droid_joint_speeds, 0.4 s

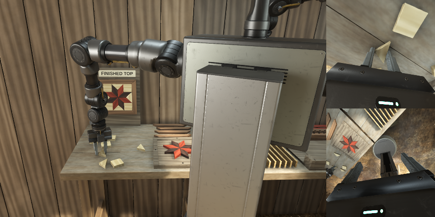R joints 131 0 -88 121 -68 36 -142, 317 13 453, 0 0 -100, 0 -100 0, 110. L joints 37 96 -111 96 -16 -1 -40, 117 666 20, 0 0 -100, 78 -62 0, 34. Torso joints 863. Base. Camera -673 -91 654, 83 43 -35, 46 -89 2

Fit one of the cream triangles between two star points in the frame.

[0.00, 0.00, 0.00, 0.00, 0.00, 0.00, 0.00, 0.00, 0.01, 0.02, 0.02, 0.02, -0.02, 0.00, -0.01, 1.00, 0.000, 0.000, 0.000, 0.000]
